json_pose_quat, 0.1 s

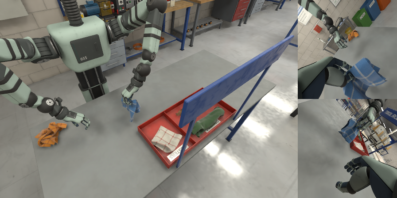R 339 -192 101, 0 -1 -100, 53 85 -1, 40, tips 12 13 104, 17 66 106, 4 65 105, -10 66 102. L 385 73 162, -1 0 -100, -3 100 0, 0, tips 15 -37 103, 25 -45 105, 2 -43 105, -11 -39 102. Base. Camera 922 -155 770, -58 39 -72, 57 82 -1
{"right": {"position": [0.339, -0.192, 0.101], "rotation": [0.000, -0.277, -0.961, 0.003], "gripper": 0.040, "thumb": [0.012, 0.013, 0.104], "index": [0.017, 0.066, 0.106], "middle": [0.004, 0.065, 0.105], "ring": [-0.010, 0.066, 0.102]}, "left": {"position": [0.385, 0.073, 0.162], "rotation": [0.003, 0.017, -1.000, 0.002], "gripper": 0.000, "thumb": [0.015, -0.037, 0.103], "index": [0.025, -0.045, 0.105], "middle": [0.002, -0.043, 0.105], "ring": [-0.011, -0.039, 0.102]}, "base": [0.000, 0.000, 0.000]}

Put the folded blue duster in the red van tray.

{"right": {"index": [0.018, 0.066, 0.106], "middle": [0.004, 0.066, 0.106], "ring": [-0.011, 0.066, 0.102]}, "left": {"position": [0.392, 0.078, 0.169], "rotation": [0.003, 0.060, -0.998, 0.002], "thumb": [0.016, -0.059, 0.091], "index": [0.016, -0.030, 0.098], "middle": [0.004, -0.036, 0.100], "ring": [-0.010, -0.039, 0.102]}}
